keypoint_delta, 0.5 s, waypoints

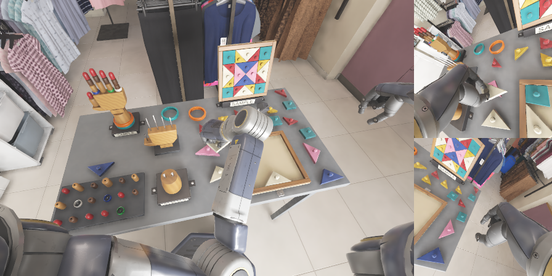R 475 394 361, 0 100 0, -14 0 99, 14, tips 15 26 125, 16 67 126, 6 44 74, -10 40 66, -21 40 59. L 33 521 348, 1 100 0, 71 0 -70, 3, tips 15 -33 125, 16 -56 126, 7 -45 63, -10 -42 56, -22 -42 51. Base. Head 2 55. Camera 618, 0 82 58, 100 0 0

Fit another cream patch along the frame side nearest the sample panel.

R503502501500500495499500504t500500500i500499500m500500500r500500500l500500500 L503500501496501502502501496t501486496i502512496m500500500r500500500l500500500 B520390554 E500500
